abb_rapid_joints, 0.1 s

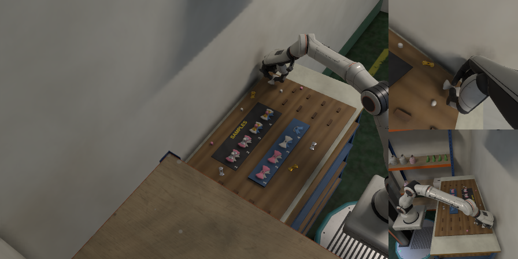R joints 24 33 68 8 54 -52, 776 -226 877, 0 0 -100, 100 6 0, 0, tips 25 51 155, 26 80 157, 9 62 95, -14 58 85, -30 58 77. Torso joints 318. Base. Camera 72 996 2332, 45 -42 -79, -78 -62 -12
MoveAbsJ [23.6,33.1,68.5,7.8,54.5,-52.0], vmax, fine, tool0;
g_MoveTo 0.0;
Set_thumb [24.5,50.7,154.8];
Set_index [26.3,79.7,156.8];
Set_middle [9.0,61.6,95.3];
Set_ring [-13.7,57.8,84.9];
Set_little [-30.1,57.7,76.6];
Set_torso [318.0];
Set_base [0.0,0.0,0.0];

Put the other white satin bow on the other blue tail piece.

MoveAbsJ [23.0,28.5,72.6,6.8,54.5,-50.3], vmax, fine, tool0;
g_MoveTo 0.1;
Set_thumb [25.4,55.7,152.6];
Set_index [27.0,74.9,154.6];
Set_middle [9.0,61.6,91.3];
Set_ring [-14.7,58.8,80.9];
Set_little [-30.1,58.7,73.6];
